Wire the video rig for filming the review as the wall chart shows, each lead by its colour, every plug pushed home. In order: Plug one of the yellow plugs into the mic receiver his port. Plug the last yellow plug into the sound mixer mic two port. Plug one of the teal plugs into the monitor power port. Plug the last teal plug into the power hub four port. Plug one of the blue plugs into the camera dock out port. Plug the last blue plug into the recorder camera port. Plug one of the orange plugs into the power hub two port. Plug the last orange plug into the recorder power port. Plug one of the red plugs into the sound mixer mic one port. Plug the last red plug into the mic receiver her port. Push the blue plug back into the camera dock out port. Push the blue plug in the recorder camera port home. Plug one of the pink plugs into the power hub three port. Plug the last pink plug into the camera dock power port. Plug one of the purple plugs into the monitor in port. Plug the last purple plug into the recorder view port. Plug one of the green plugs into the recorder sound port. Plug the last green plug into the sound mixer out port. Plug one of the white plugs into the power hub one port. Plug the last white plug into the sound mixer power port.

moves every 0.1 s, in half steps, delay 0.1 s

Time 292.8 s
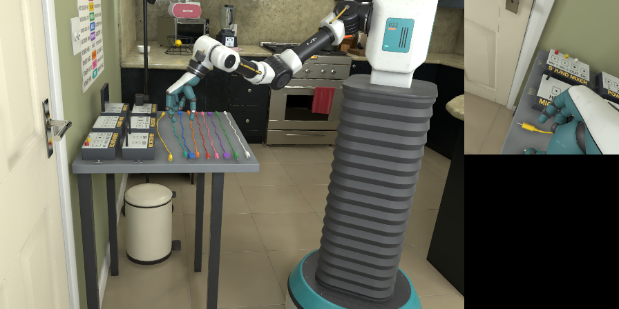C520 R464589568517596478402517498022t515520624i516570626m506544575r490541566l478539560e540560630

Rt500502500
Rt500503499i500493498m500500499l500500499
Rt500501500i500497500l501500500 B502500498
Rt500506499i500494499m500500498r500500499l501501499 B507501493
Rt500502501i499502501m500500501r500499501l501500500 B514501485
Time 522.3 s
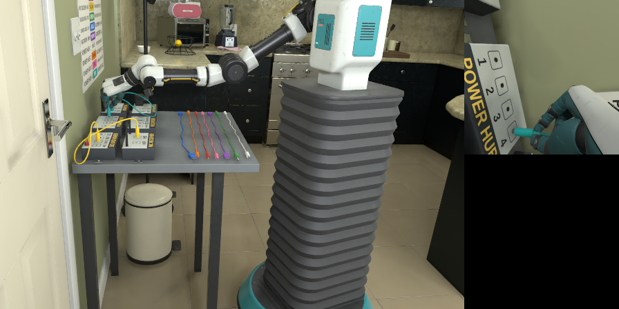C520 R385603643462580546417493445000t515538625i516555626m507544565r490540558l479540553e502560643

Rm500501498r499501499l500501499
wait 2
R504502499m500501499r500502499l500501499
R506506498
R508512497t502513496i502487496m500500499
R510516497t502515494i502485494
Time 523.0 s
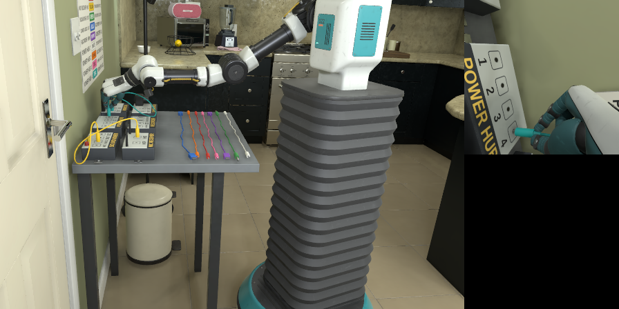C520 R385603643462580546417492445000t514538625i516555626m507546563r490543556l478542551e502560643

R509516498t503517494i503482493
Rt504519493i504479492
Rt504521491i504477490
Rt504523490i505475488
hold
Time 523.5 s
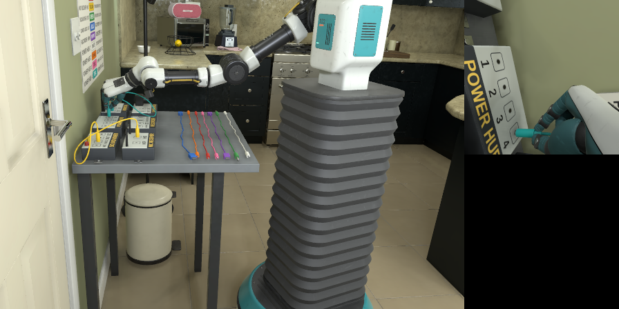C520 R386603643461580546417491445000t513540624i516556626m507545562r490543556l478542551e502561643

R507514502
R510518503i505475489
R510522503
R511526504
R511526504
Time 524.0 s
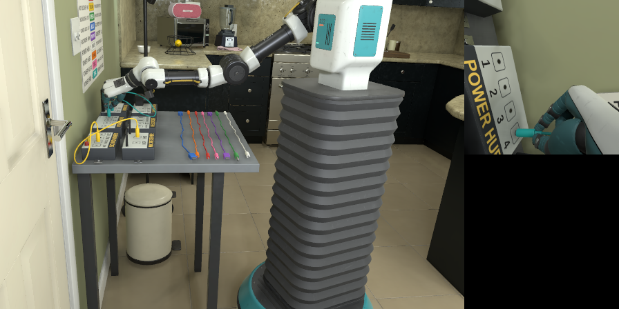C520 R386604643461580546417491444000t513541624i516556626m507545562r490543556l478542551e502561643

hold
hold
R507514502
R506508501
R504504502
R503500500
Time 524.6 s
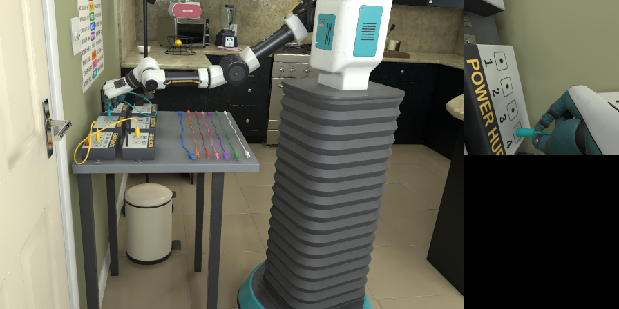C520 R386605643461580546417491445000t513540624i516556626m507545562r490543556l478542551e502561643

hold
R504500499
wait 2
Rt504520492i504478490m500500501l500500501
Rt503506497i502492496m500500503r500498503l501498502
Rt502490500i500508499m500500506r500499505l501499504
Rt501485500i498513499m500499506r500498506l500498504
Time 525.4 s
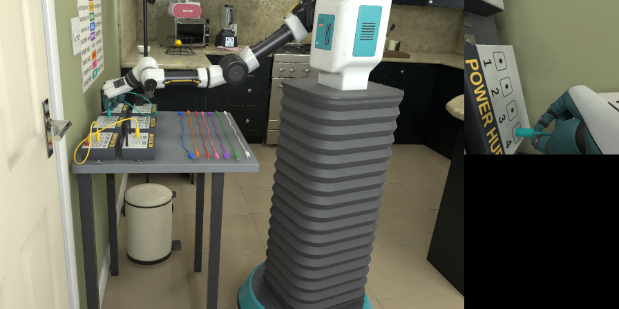C520 R386605643462580546417492445000t514538624i517557625m507545566r490541559l478541553e502561643

Rt501484501i498514500l500499503
Rt500491500m500500502r500500502
Rt500498500i500502500m500500502r500500502l501500502
Rr500500502
Rm499500502r500500502l500500502
Rm499500502r500500502l500500502
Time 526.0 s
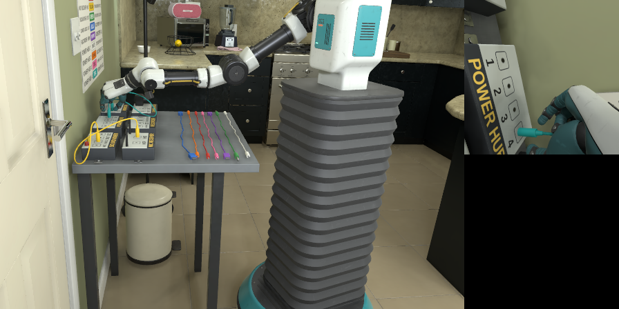C520 R386605643462580546417493445018t515524624i515570625m506544571r490541564l479540558e502561643

R506486495m500500502
R513470490m500500502
R521452492500502500500
R527438502503504500500m500500501
R533426520506508501500
R543420537507512500500
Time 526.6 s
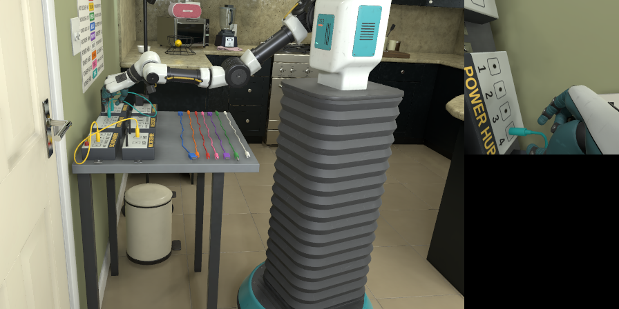C520 R389597642463580547417493445017t515525624i515570625m506544574r490541566l478540559e505565644

R554432555510514500500
R565458569510516500500
R575488579511518502500
R577506582511518502500
R578516584512516499500
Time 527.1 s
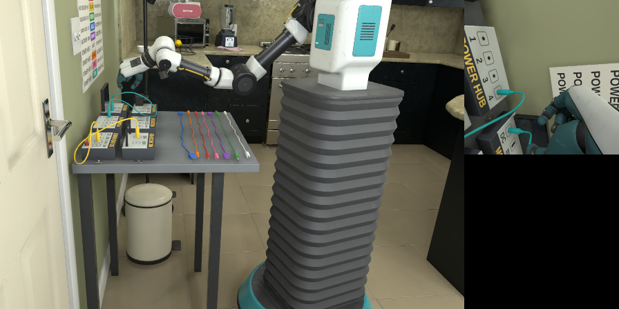C520 R402585656468576556411496455017t515525624i515570625m506544574r490541566l478540559e512573654

R578520584512516499500
R578520584510516500500
R578518584511516502500
R577518582511516502500
R577518582513516500500
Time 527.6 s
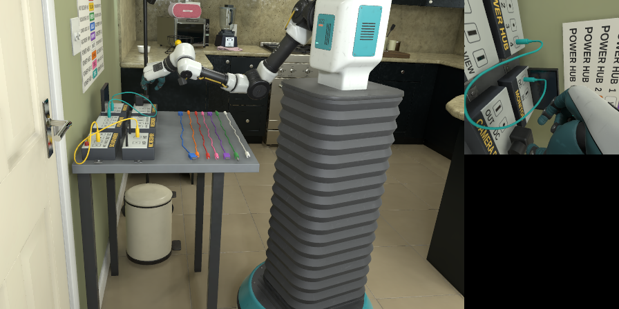C520 R421590677475571566406498467017t515525624i515570625m506544574r490541566l478540559e527579675

R576520580510516500500
R576520580510516500500
R571534574510516500500
R560552563510514500500
R544570545
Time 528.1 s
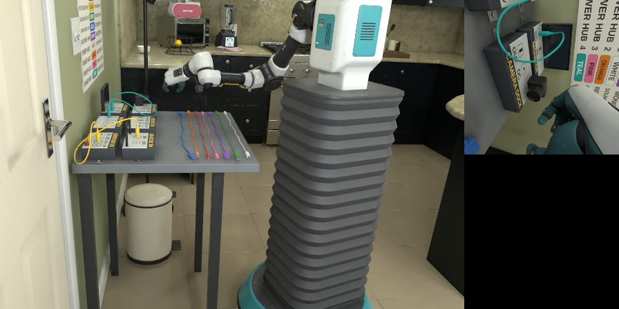C520 R442597699485564576402500481017t515525624i515570625m506544574r490541566l478540559e545573702

R525578526504506499500
R512574509
R503560500
R500538497
R502518499
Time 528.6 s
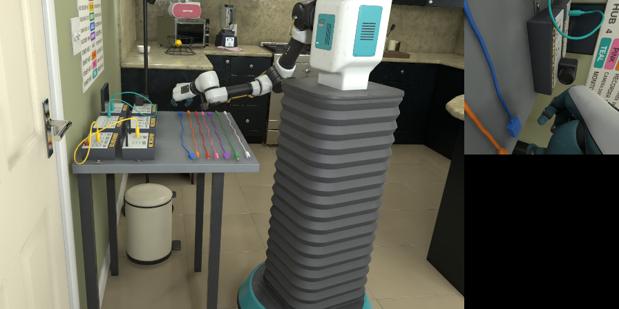C520 R447614704488562578401501484017t515525624i515570625m506544574r490541566l478540559e551577698

hold
hold
R499496498
hold
R497506500
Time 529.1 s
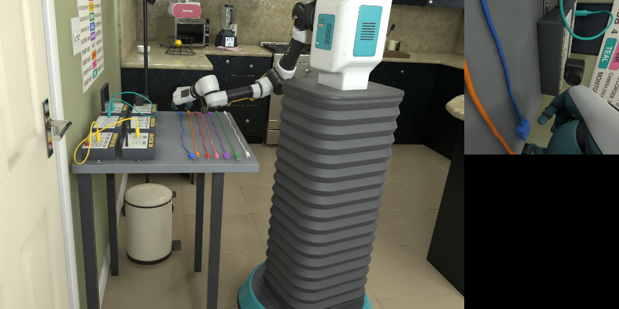C520 R447616704488562578401501484017t515525624i515570625m506544574r490541566l478540559e551578697

R496516501498500501500
R496518501
R497514500
R499510498
R500508497
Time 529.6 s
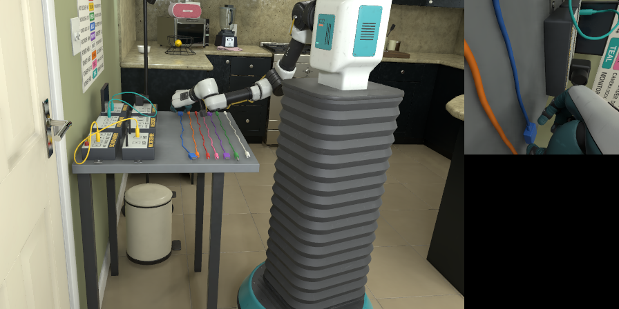C520 R446620705488562577401500484017t515525624i515570625m506544574r490541566l478540559e551579695

R500506497
R500506497
hold
hold
hold
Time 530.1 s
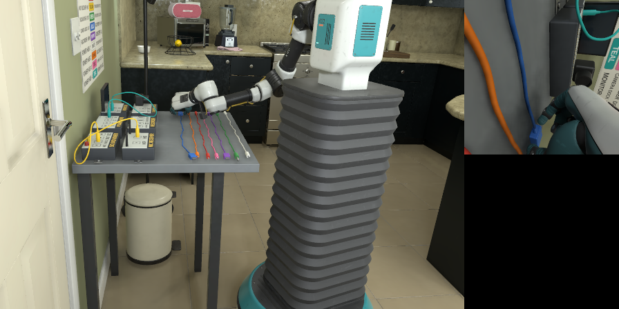C520 R446622705488562577401500484017t515525624i515570625m506544574r490541566l478540559e551580694

hold
Rt500503500i500497500
R499500498t501507499i501493499m500500497r500500497l501500498
Rt501506499i501495499
Rt500502499i500497499m500500497r500500497l501500497
Ri500499500m500500497r500500497
Rt500495501i499503501m500500498r500501499l500500499
Rt500496501m500500501r500500501l500500501
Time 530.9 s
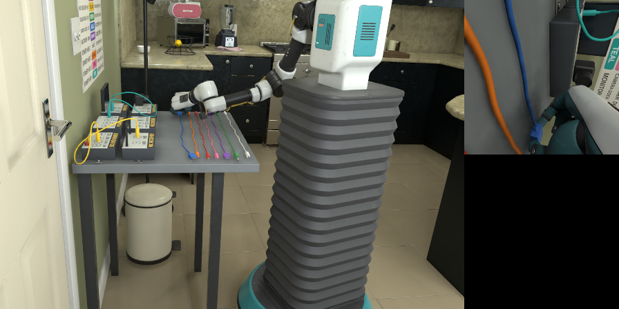C520 R445622705487562577401500484010t515529623i515565624m506544569r490540562l479540556e551580694

Rt501506499i501496499
Rt502519495i503483495m500500501r499500500l500501500
Rt504530489i505472489m500500497r500500497l500501498
Rt503527489i504473488
R502500499500500500500i504472488m500500497r500500497l500501498
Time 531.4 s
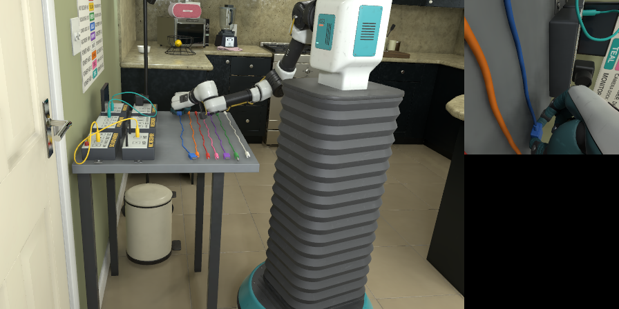C520 R445622705487562578401500484005t515534623i517563624m507544569r490541561l479540555e551580694

Rm500500497r500501497l500501498
Rt506525490m500500497l500501498
R502500499t507526489i503473488m500500497r500501498l500501498
R502496499
R500490500m500501498r500501498l500500498
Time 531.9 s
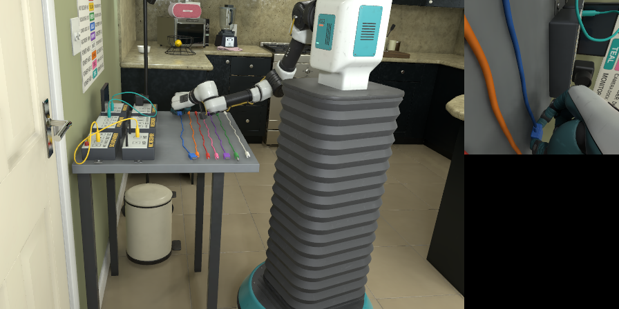C520 R445622705487562577401500484005t514533623i515562624m507544564r490542557l478542552e551580694

R499482498t504520492i503481493
R500478497t503512496i502489497
R500480497t502510497i502490497r499501499
Rt501510497
Rt500510497
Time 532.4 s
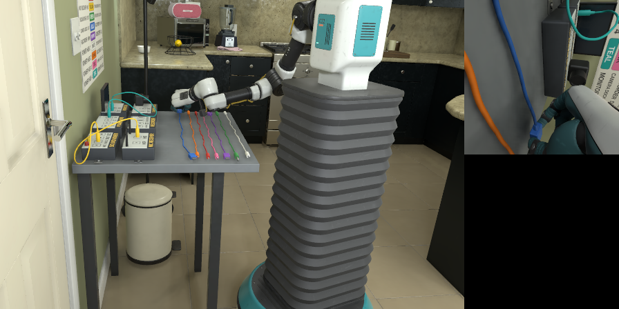C520 R445619705487562577401500484007t517532623i516563625m507545563r490543556l478542551e550579695

hold
hold
R500472497
R499446498497500500500
R490428500486502501500t500512496i502488496
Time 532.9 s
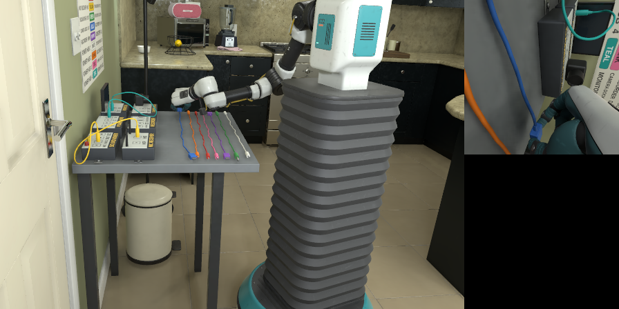C520 R445616705487562577401500484007t517532623i516563624m507545563r489543555l478542551e550579696

R483432500474504499500t500511497i501489497
R477446500466504498500t500512496i501488496
R473462498462504499500t500511497i501489497
R472474499460504500500
R470476500459504499500
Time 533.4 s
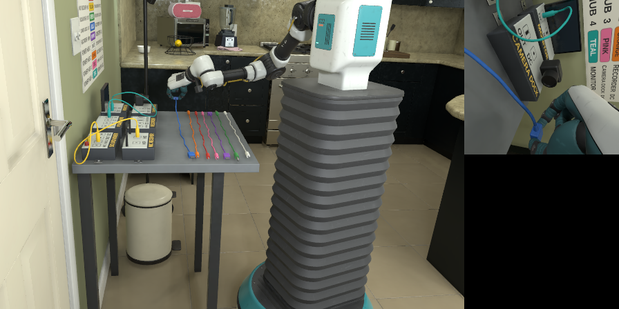C520 R440604704489579560401496487007t516532623i515563625m507545562r489543555l478542551e544565710

R473476501459504499500t501514495i502486495
R471474502459504499500t501517494i503483494
R471476502460506500500t502520492i504480492
R471476502460506500500t502523491i504477491
R473478501459504499500t503525489i504474489
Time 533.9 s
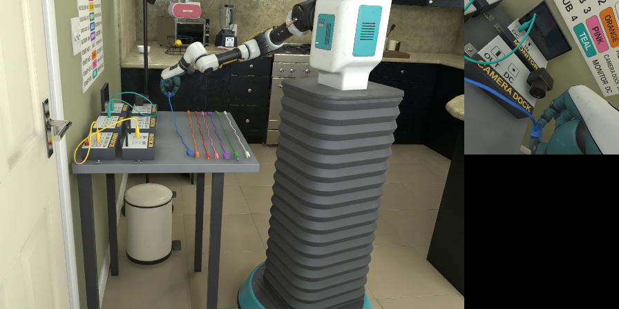C520 R433600704492595530400494493006t515533623i516563625m507545562r489543555l478542551e536544721

R474478502459504499500t503526489i504473488
R472478503458504501500
R472478503460504500500
R472478503460504500500t505523491i501476490
R476480501460504500500t506520492i500479491
